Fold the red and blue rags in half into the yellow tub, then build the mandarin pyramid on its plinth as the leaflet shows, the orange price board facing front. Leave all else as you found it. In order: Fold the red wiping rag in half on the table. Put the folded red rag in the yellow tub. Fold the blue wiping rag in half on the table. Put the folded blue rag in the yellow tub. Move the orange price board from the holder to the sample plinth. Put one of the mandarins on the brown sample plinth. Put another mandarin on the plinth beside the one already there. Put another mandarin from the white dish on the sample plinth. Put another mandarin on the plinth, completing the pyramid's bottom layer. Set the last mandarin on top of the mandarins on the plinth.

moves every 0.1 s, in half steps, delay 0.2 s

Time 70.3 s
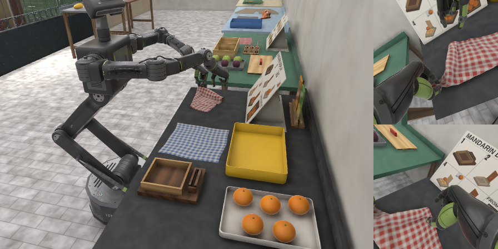C530 R539653615494597524598501520029t515516625i515578625m506543574r490540567l479539560e462604545 L516667653495598483402499520000t515464624i517449624m506455563r490457556l478458551e450609729

R503554549495480497500t500505499i500495499m500500499r500500499l500500499
R502556532496486498500t500500499i500499500m500501500
R499550508t500499500m500501500
R497542497m500500501l501500500
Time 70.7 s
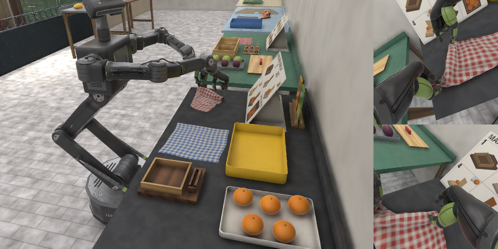C530 R540664625492598519594501534019t515523624i515571625m506543574r490540566l478539559e462610556 L516667653495598483402499520000t515464624i517449624m506455563r490457556l478458551e450609729

R497534497
R499528498
R497522500
R496512498
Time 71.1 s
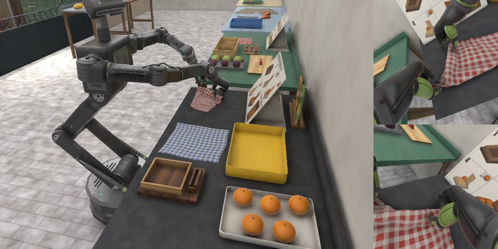C530 R540673625492598519594501535022t515521624i515572625m506544575r490540566l479539559e462616559 L516667653495598483402499521000t515464624i517449624m506455563r490457556l478458551e450609729

hold
R497504497t499500500
hold
Rt499505500i500495500
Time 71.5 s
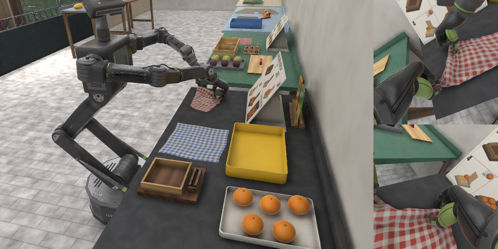C530 R540675625493598519594500535021t516522624i515572625m506544575r490540566l479539559e461617560 L516667653495598483402499520000t515464624i517449624m506455563r490457556l478458551e450609729

Rt499504500
Rt499504500i500495500
Rt499505500i500495500
Ri500495500
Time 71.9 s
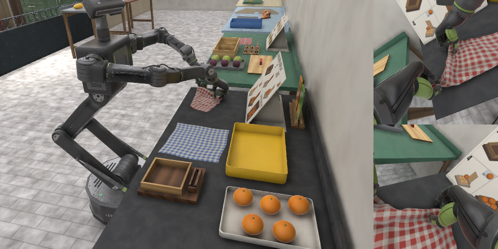C530 R540675625492598519594501535018t516522624i516568625m506543575r490540566l479539559e461617561 L516667653495598483402499520000t515464624i517449624m506455563r490457556l478458551e450609729

Rt499500500i500495500
R499504498i500495500
Ri500495500
Ri500494500
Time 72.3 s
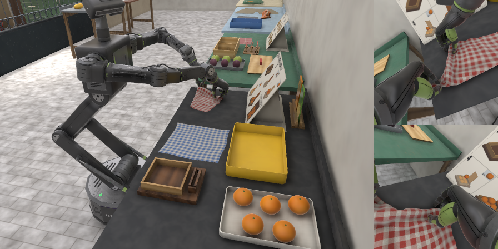C530 R540675625492598519594501535016t516522625i516562626m506544575r490540566l479539559e461617561 L516667653495598483402499520000t515464624i517449624m506455563r490457556l478458551e450609729

Rt499501500i501494500
Ri501494500
Ri501494500
Ri501494499
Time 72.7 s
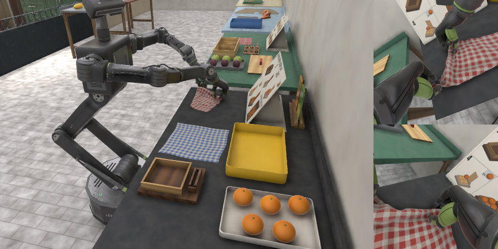C530 R540675625492598519594501535013t516522625i516556626m506544575r490540566l479539559e461617561 L516667653495598483402499520000t515464624i517449624m506455563r490457556l478458551e450609729

Ri501494498
Rt500509499i501494498m500500499
Rt500516497i502489496m500500497r500500497l500500498
Rt500521495i502486494
